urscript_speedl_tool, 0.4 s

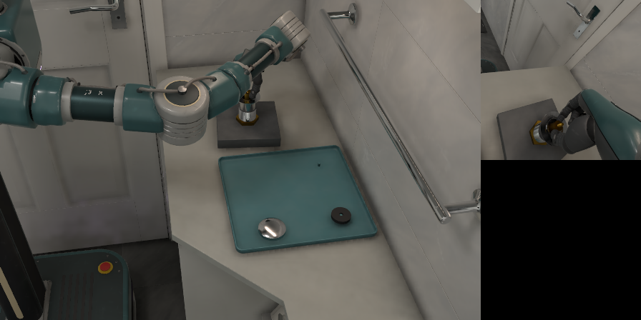R 26 762 1088, 0 100 0, -67 0 75, 6, tips 15 32 124, 16 61 125, 7 44 72, -10 40 63, -21 39 57. Base. Camera 879, 1 67 74, 100 -1 0

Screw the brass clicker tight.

speedl(in_tool([0.001, 0.000, 0.002, 0.02, 0.02, 1.19]), a=5)
rq_move(255)
set_thumb([0.000, 0.000, 0.000])
set_index([0.000, 0.000, 0.000])
set_middle([0.000, 0.000, -0.010])
set_ring([0.000, 0.000, -0.011])
set_little([0.001, 0.003, -0.007])
set_base([0.000, 0.000, 0.000])
